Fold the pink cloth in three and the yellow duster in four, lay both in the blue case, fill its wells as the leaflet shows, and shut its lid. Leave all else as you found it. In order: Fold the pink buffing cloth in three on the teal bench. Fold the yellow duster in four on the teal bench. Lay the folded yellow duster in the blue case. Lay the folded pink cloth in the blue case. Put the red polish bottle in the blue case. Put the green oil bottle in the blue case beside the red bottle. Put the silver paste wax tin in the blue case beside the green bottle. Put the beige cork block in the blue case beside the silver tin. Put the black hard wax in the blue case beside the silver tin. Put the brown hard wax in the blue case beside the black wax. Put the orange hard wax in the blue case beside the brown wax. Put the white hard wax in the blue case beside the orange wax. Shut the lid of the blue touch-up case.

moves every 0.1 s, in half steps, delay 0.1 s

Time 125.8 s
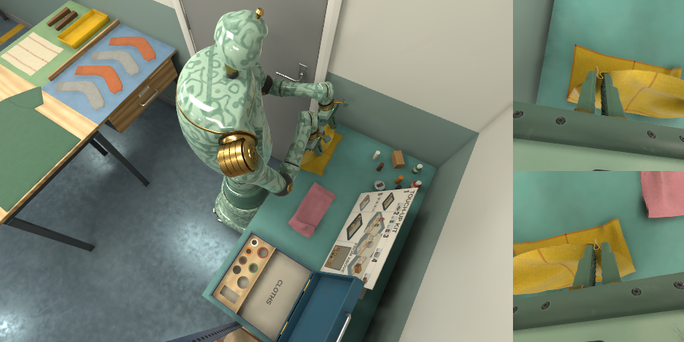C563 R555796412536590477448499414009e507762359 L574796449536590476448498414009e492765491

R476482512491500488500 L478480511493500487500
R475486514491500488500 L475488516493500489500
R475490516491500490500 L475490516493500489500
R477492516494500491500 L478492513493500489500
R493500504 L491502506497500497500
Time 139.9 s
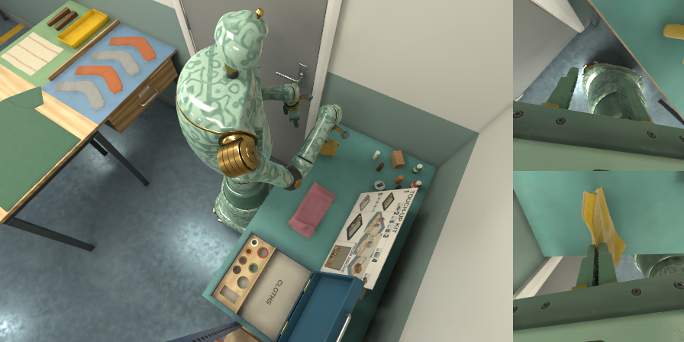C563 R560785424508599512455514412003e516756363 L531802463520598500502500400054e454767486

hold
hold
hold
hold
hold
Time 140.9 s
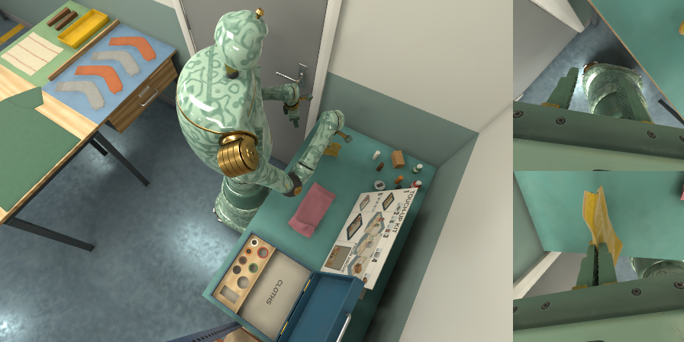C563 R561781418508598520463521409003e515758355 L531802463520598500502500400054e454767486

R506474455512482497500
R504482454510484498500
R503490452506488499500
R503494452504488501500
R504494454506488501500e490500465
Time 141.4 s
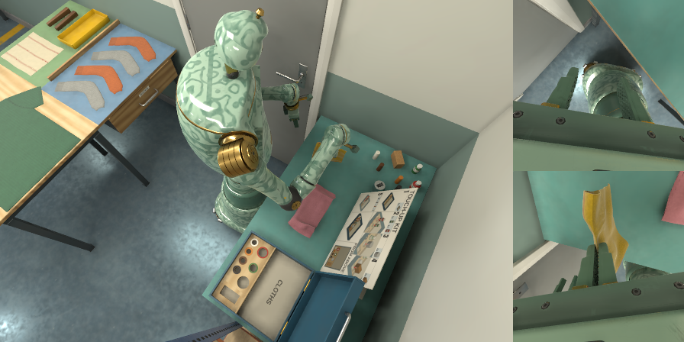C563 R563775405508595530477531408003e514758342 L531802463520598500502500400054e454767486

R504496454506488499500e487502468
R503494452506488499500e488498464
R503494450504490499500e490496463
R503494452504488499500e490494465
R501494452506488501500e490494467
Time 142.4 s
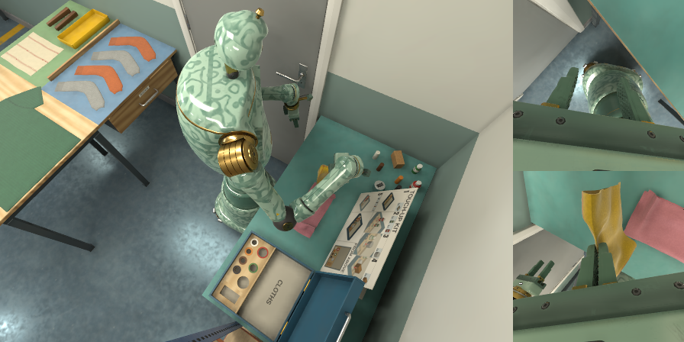C563 R564772378501591541498541409003e509755323 L531802463520598500502500400054e454767486

R500496473
hold
R500500500
hold
hold
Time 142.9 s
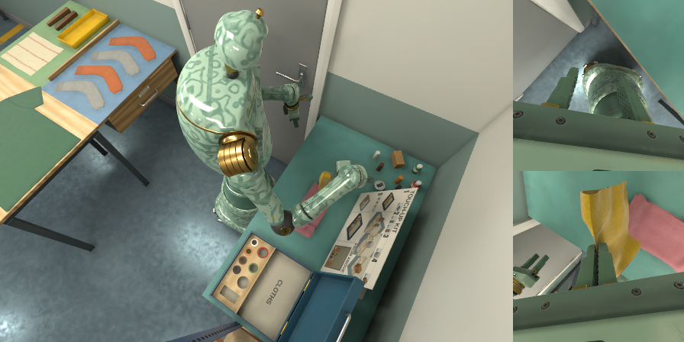C563 R565772372499590543503543410003e507754319 L531802463520598500502500400054e454767486

hold
hold
B500499499
B500496491
B499492479
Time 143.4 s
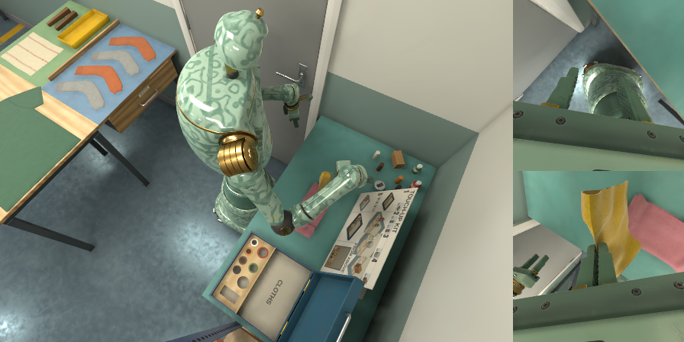C563 R565772372499590543503543410003e507754319 L531802463520598500502500400054e454767485

B499487466
B498482454
B498477443
B497474435
B497472430
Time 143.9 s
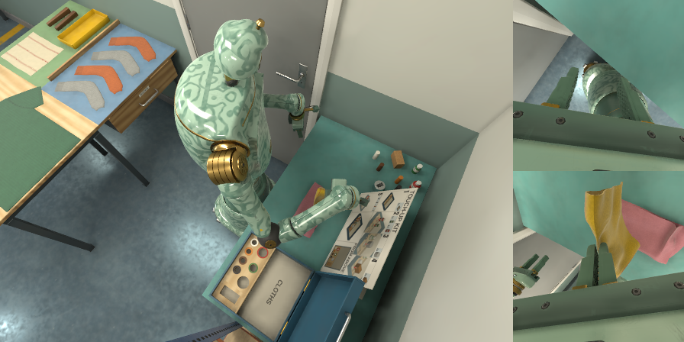C563 R557772350505590543490543410003e493754306 L537802444520598497488499401054e464767478

B496471426
B496471426
B497472427
B497473431
B497475438
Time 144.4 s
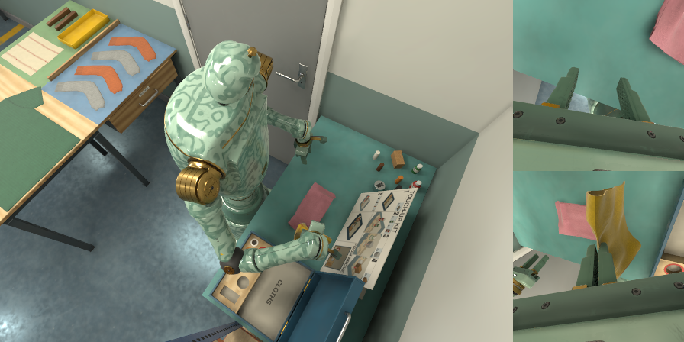C563 R534772310517590540466543417003e460754286 L540802407518598492461500408054e479767459

B498479447
B498484458
L501500504500500500500 B499488469
B500493482
hold
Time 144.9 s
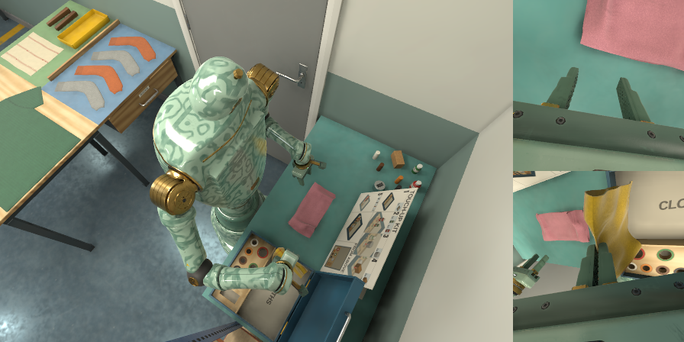C563 R512772288524590536451544424003e435754278 L536802382517598489445500417054e486767445

hold
hold
hold
hold
hold
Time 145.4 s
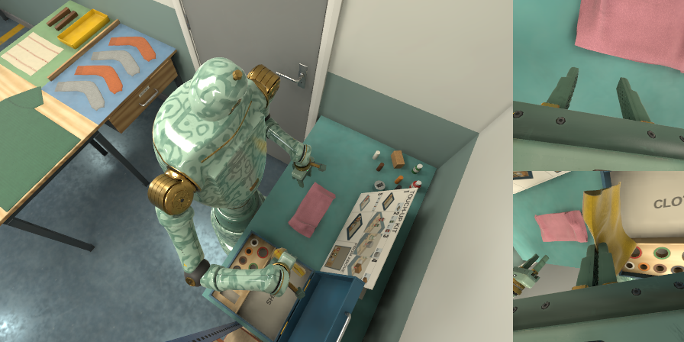C563 R511772287524590536450543425003e434754277 L536802381516598489444500417054e487767444

hold
hold
hold
hold
hold
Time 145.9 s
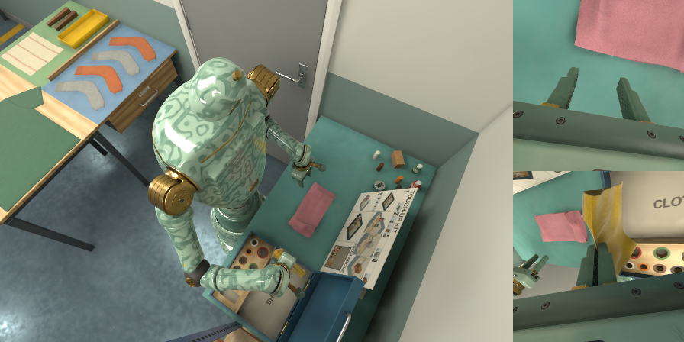C563 R511772287524590536450543425003e434754277 L536802381516598489444500417054e487767444

hold
hold
hold
hold
hold
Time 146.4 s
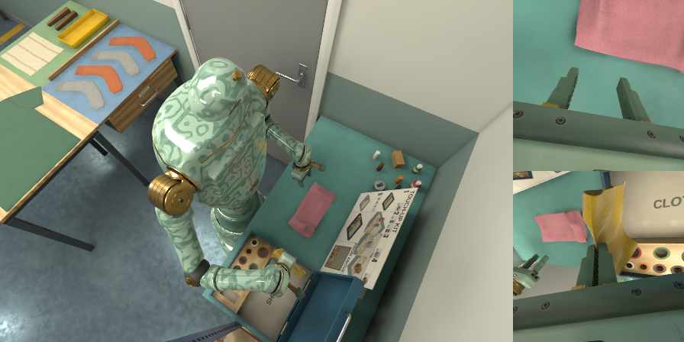C563 R511772287524590536450543425003e434754277 L536802381516598489444500417054e487767444

hold
hold
hold
hold
hold
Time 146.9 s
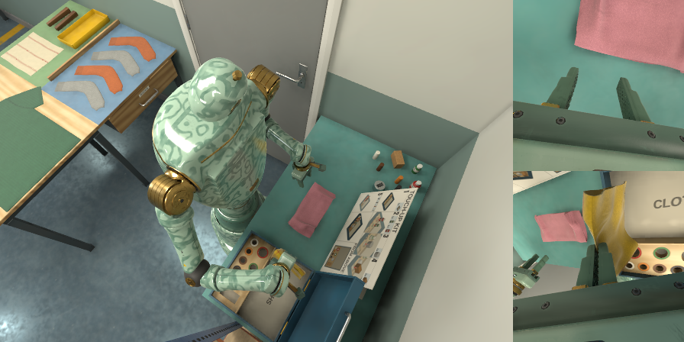C563 R511772287524590536450543425003e434754277 L536802381516598489444500417054e487767444

hold
hold
hold
hold
hold
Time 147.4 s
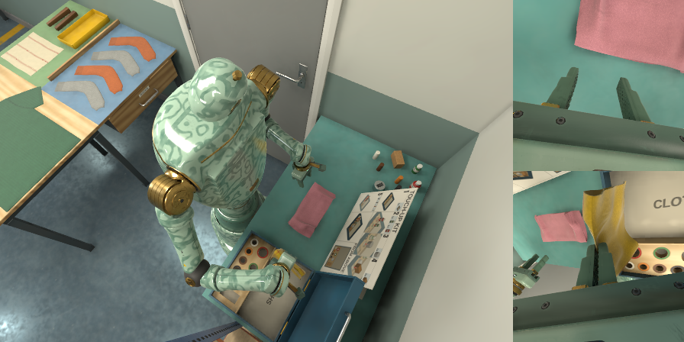C563 R511772287524590536450543425003e434754277 L536802381516598489444500417054e487767444

hold
hold
hold
R500514498502500500500
R497528495503500497500
R497532495505500497500
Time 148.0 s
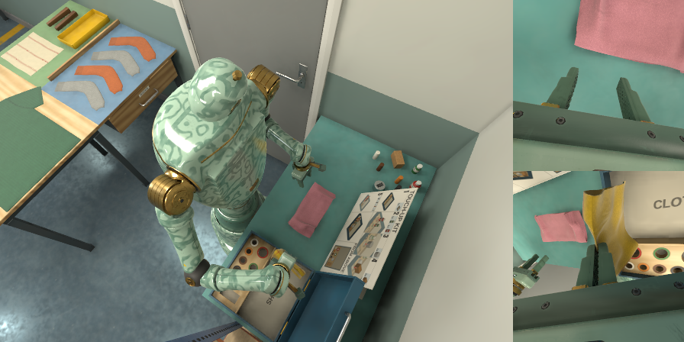C563 R511773287524590536450544425003e433755278 L536802381516598489444500417054e487767444

R497532495505500497500
R497534495505498497500e497520531
R499532494505498497500
R500530498503500497500
R500530500502502498500
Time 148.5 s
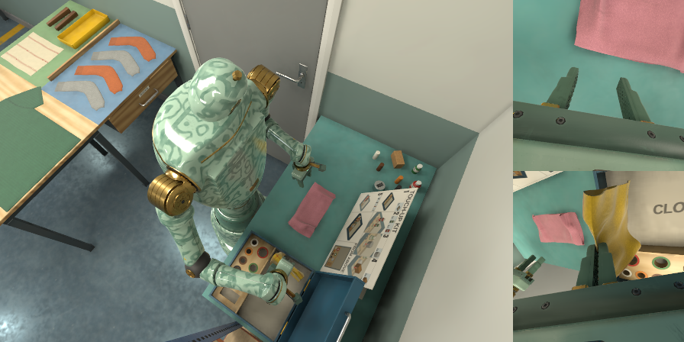C563 R511782285526587542453550427003e432760286 L536802381516598489444500417054e487767444

R500528502502500498500
R500528502503500497500
R502528502
R500528502502500500500e505510523
R497520497502500498500
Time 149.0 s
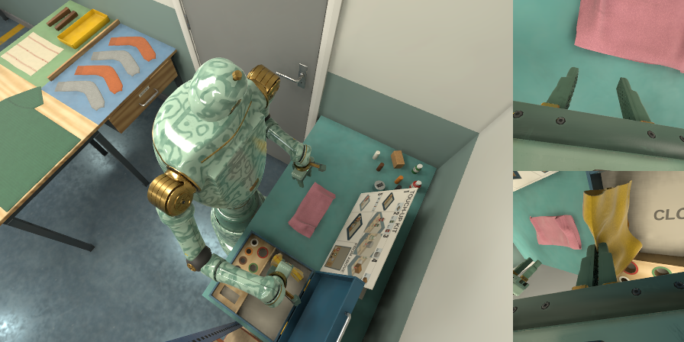C563 R511790286528585544454552428003e432763291 L536802381516598489444500417054e487767444

R494514491502502498500
R493512489
R491512488502500500500
R491512486
R490512484
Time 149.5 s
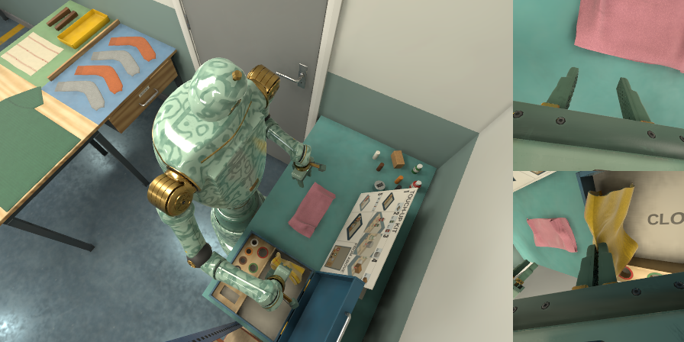C563 R509795284530584546454554430003e431764294 L536802381516598489444500417054e486767444

R488510482
R488510482
R488510482
R488512482
R487514480
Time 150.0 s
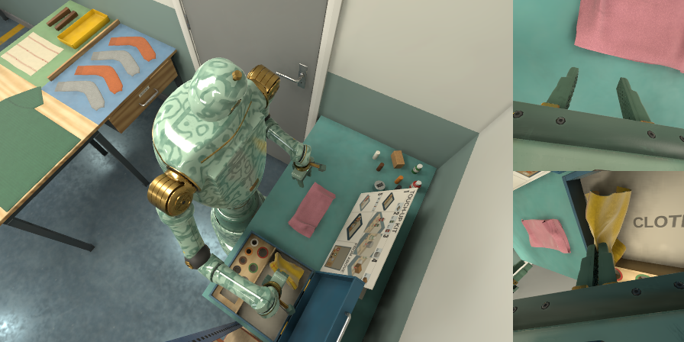C563 R506798279530584546454555430003e430763292 L536802381516598489444500417054e487767444

R487516478e500502502
R486518476502500498500e501502504
R487518478
R485518479
R484518477
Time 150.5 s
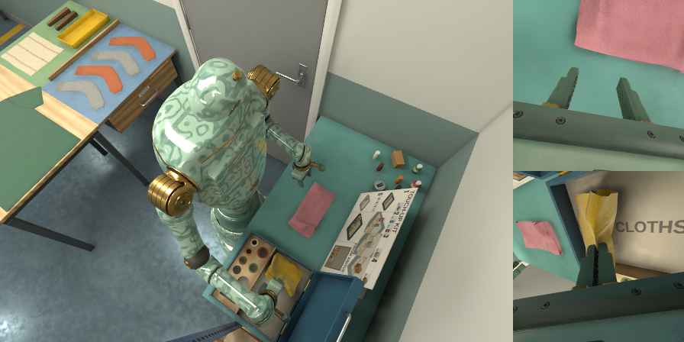C563 R503803273530583547455556430003e429763292 L536802381516598489444500417054e487767444

R484518477
R486518476
R484520477
R484520477
R484520477
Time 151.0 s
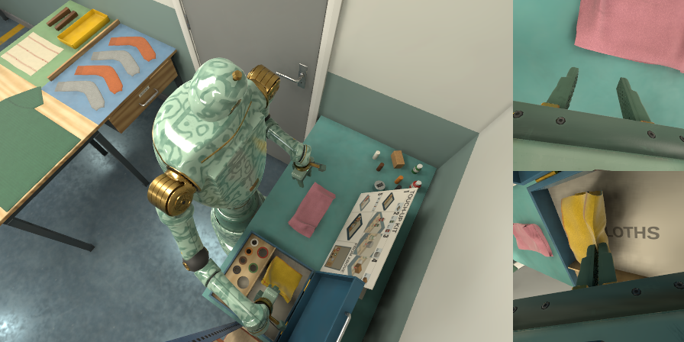C563 R499808267530583547455556430003e429762290 L536802381516598489444500417054e486767444

R484518477
R487518478
R487516480
R487514480
R487514478500502500500
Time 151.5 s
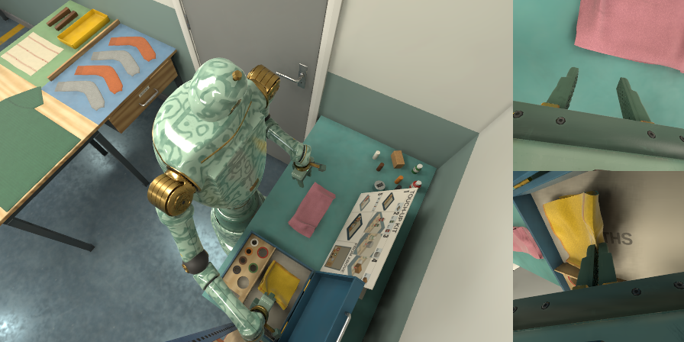C563 R495813261530583547455556430003e429761288 L536802381516598489444500417054e486767444

R485516479e507496494
R485514481500500500500e509496496
R493508489e505498497
R499502496
hold
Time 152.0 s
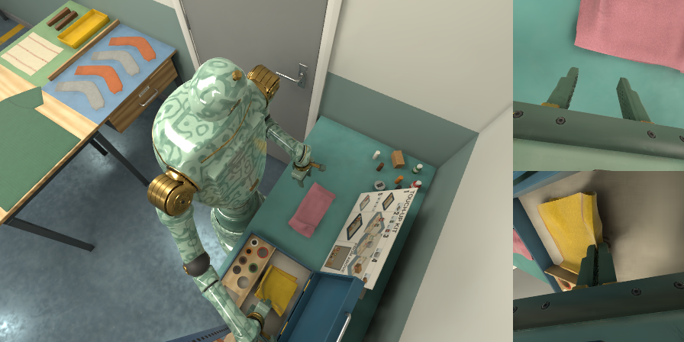C563 R492817256531582547455557431003e430760286 L536802381516598489444500417054e487767444

hold
hold
R498498500500500500513
R498496498
R497496497
R497494497
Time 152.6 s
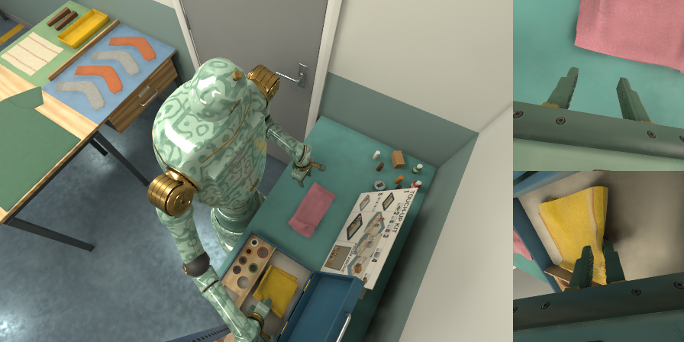C563 R491817256531583547455556431016e430760286 L536802381516598489444500417054e487767444

R494486491498500500500
R491476486
R490470482497500503500
R484468477495500503500
R482468473
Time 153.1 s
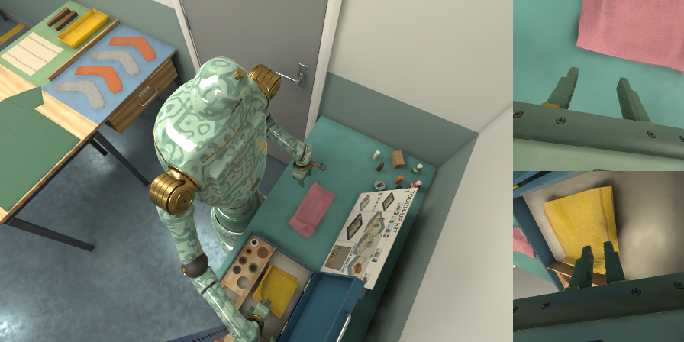C563 R491812254529584546455554429016e429759284 L537803381516598489444500417054e486768444

R481470470496502501500
R494500499500500500500 B500500500
hold
hold
hold
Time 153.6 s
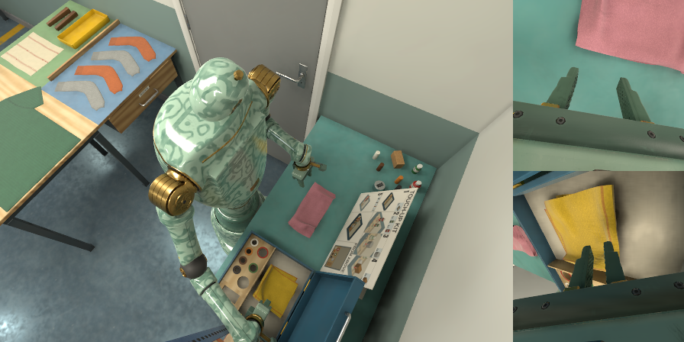C563 R490811254528584546455554429016e428759284 L536802381516598489444500417054e486767444

hold
R499492504497500503500
R503484514491502504500
R511480520487502507500
R513480522487502507500
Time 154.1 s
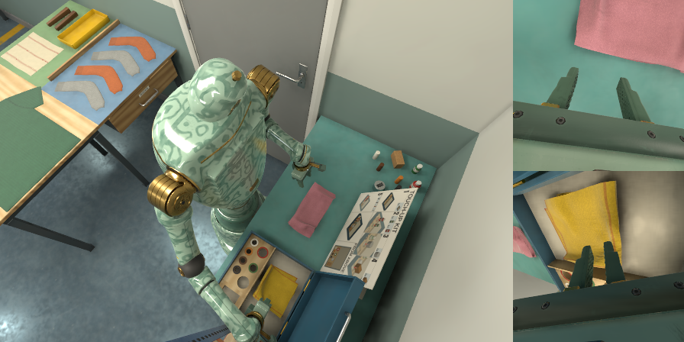C563 R490809255526587541453549427016e426760285 L536802381516598489444500417054e487767444

R513480520489500507500
R510482518489500507500
R507488511
hold
R500500500500500500500
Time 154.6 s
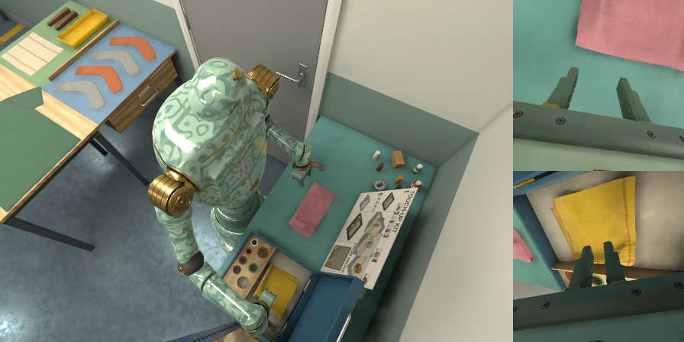C563 R493805260522592533450540423016e425761287 L536802381516598489444500417054e486767444

hold
R501498506498500500534 L500500500500500500496
R515490527495500503500 L504500499500500502500
R528482551491500506500e512510516 L507500496503498503500
R533478562490500509500e517510519 L509502496503498503500
R533476564490500509500e518508516 L509502496503498503500
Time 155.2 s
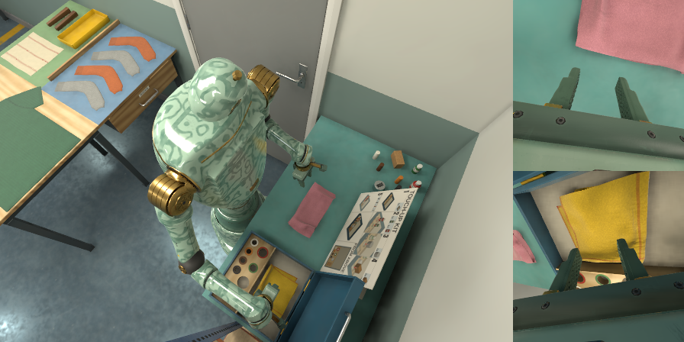C563 R497803265520594529449535421050e426762289 L537802380515598490445500417050e487768442

R533476564490500509500e524504513 L507502496
R533480564490500509500e526504515 L509502496503498503500
R532488567491500506500e527506520 L511502495
R529498571491500506500e527510527 L511502493501500504500
R525502574489500507500e528510531 L513504493501500504500
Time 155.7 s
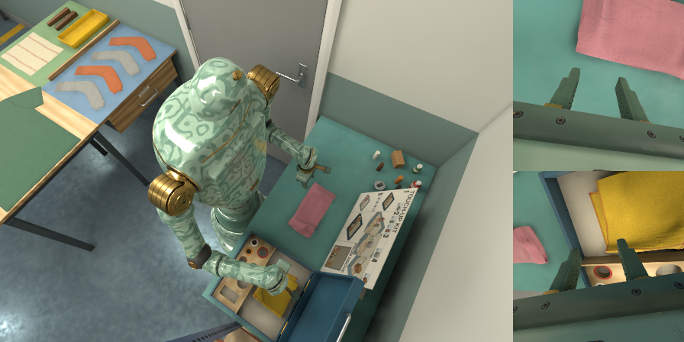C563 R506798283512597519447523419050e432764294 L540803379512599492446500416050e489769437

R525502572489500507500e530508534 L513504495503500503500
R527502574491500506500e535506537 L513502495503500503500
R527504574492498508500e538504539 L513502493503500503500
R525504572490498509500 L513504493503500503500
R525504572489500507500 L513504493503500503500
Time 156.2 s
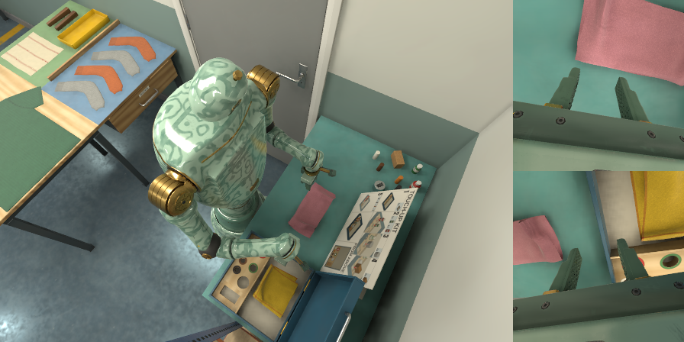C563 R513798303505599509446511417050e441766303 L543804377508599494446500416050e492770432

R526512570493500504500 L515504494503500505500
R526520570497500503500 L517504494503500505500
R526524568497500503500 L517506492503500505500
R526526568 L517508492503500505500
R524526568498500500500 L517508494503500505500
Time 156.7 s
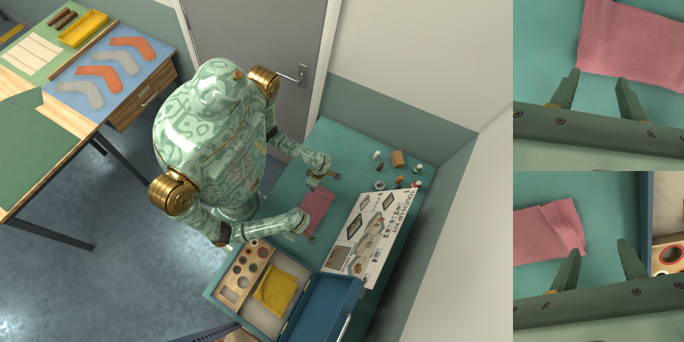C563 R521803322501600502445502416050e450765313 L547806375503600497446500416050e496770426

R523524563496500501500 L515506494503500505500
R513514538 L509502496
R503504514
hold
hold
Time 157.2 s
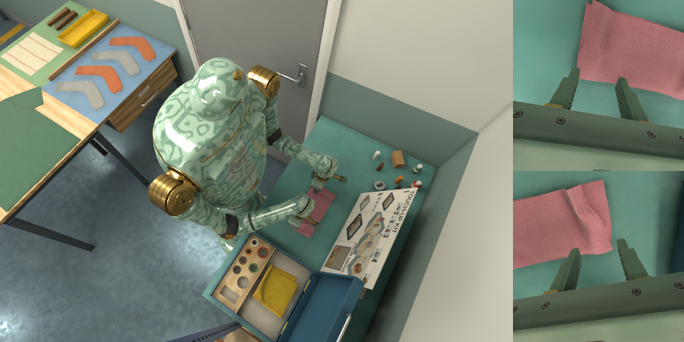C563 R525808335500600499445499416050e455764319 L551808374500600499446499416050e499770422

R508514500 L505514497
R514530499502500500500 L513530493502500500500
R516534498 L515536493
R516534498502500498500 L513536493
R514534499502500498500 L513534493
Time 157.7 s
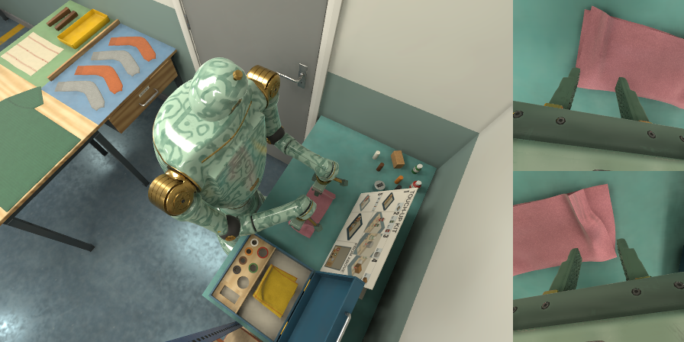C563 R528813335500600500445500416050e457763318 L553813373500600501446500416050e503769424

R514530499 L513530493
R508518500 L507518494
hold
R500500500502500498500 L500498500
hold
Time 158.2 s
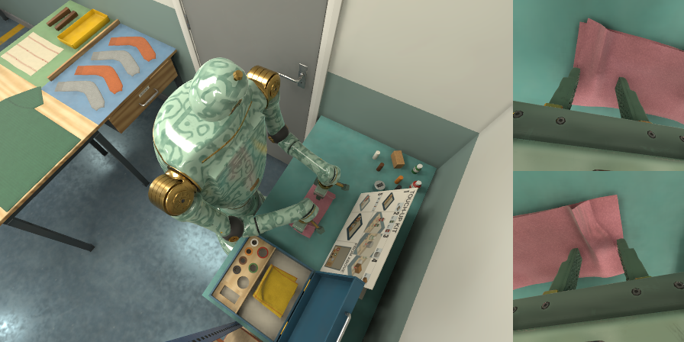C563 R530819334500600501445501416050e460762317 L555819371500600500446500416050e506769424

L500500500
hold
R498502500 L498504500
R498506500 L498506500
R500508500 L500508500
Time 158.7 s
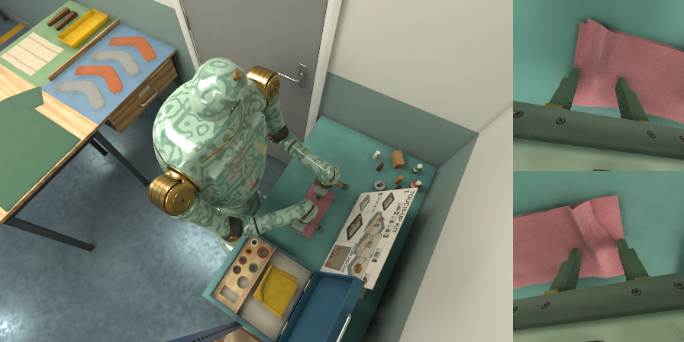C563 R530820334501600502445502416050e459762316 L555820371500600500446500416050e506769425

R500508500 L500508500
R500508500 L500508500
R500508500 L498508500
R500508500 L500508500
R500508500 L500508500
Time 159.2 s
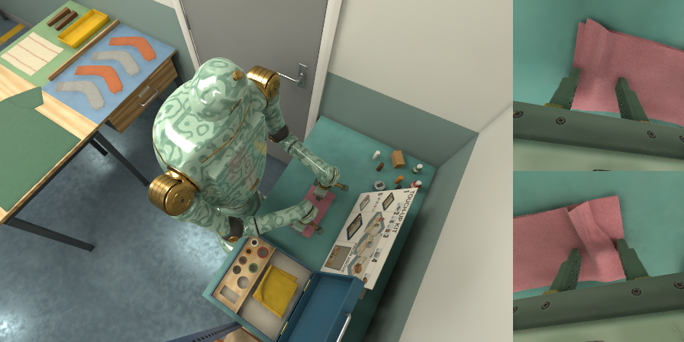C563 R530822334501600502445502416050e460762316 L555822371500600500446500416050e507769425

hold
R498502500
L500502500
hold
hold
R500504500
